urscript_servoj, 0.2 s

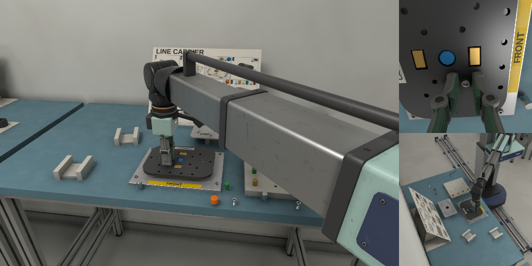R joints 50 90 163 161 0 -90 131, 553 -600 893, 0 0 -100, 2 100 0, 17. Torso joints 630. Base. Camera 385 -22 1279, 12 -88 -46, -99 -14 0
servoj([0.8733, 1.5717, 0.163, 0.161, -0.0015, -1.5760, 2.2905])
rq_move(210)
set_torso([0.630])
set_base([0.000, 0.000, 0.0000])

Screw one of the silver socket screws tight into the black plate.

servoj([0.8727, 1.5718, 0.162, 0.161, -0.0037, -1.5743, 1.6629])
